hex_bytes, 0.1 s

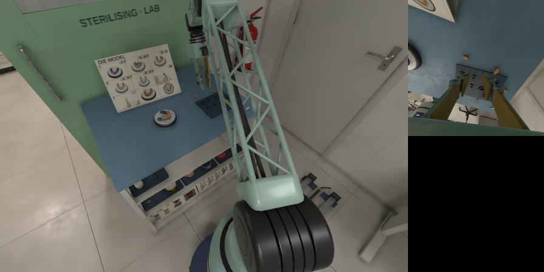R 5 670 980, 17 93 -32, 76 9 64, 42. Base. Camera 761, 0 77 64, 100 0 0

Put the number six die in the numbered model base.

8308E380F81A7BA8BBC27800800800
